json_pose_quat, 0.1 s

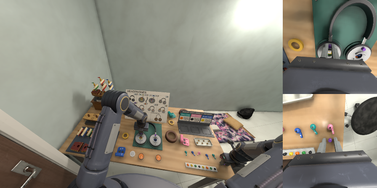R 331 -540 15, 0 0 -100, -1 -100 0, 26. L 469 60 47, 0 0 -100, 0 -100 0, 11. Base. Camera 58 8 809, 77 10 -63, 12 -99 0
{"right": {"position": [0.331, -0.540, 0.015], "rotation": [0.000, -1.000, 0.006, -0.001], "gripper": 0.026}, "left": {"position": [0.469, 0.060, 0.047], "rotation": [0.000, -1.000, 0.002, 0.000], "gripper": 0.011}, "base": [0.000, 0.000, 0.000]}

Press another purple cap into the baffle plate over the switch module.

{"right": {"position": [0.332, -0.541, 0.014]}, "left": {"position": [0.469, 0.060, 0.036], "gripper": 0.000}}
